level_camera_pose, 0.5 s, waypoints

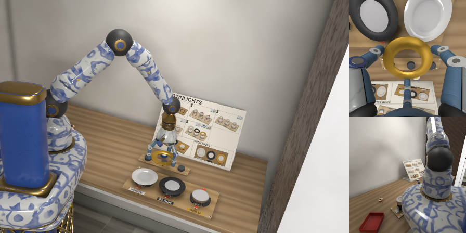R 56 800 1174, -1 100 0, -66 -1 75, 109, tips 0 -63 147, 55 30 147, -54 30 147. Base. Camera 899, 6 45 89, 99 -13 0
R514700544499600500434499575109t500500500i500500500m500500500 B500500500

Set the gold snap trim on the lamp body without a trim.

R550702510500600500434500575095t500507500i491495501m509495501
